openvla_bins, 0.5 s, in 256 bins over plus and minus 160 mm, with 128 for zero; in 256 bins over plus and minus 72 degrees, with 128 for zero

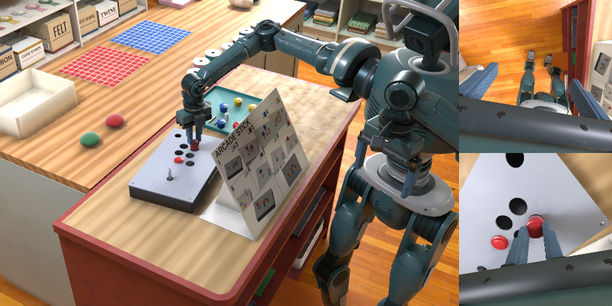R -119 -47 1745, -3 80 60, 81 -34 48, 22. L 320 50 1088, -3 80 60, -64 -48 61, 110. Base. Camera 1114, 2 -80 -60

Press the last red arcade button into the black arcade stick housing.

128 145 140 128 128 128 28 128 128 128 128 128 128 255 128 128 128
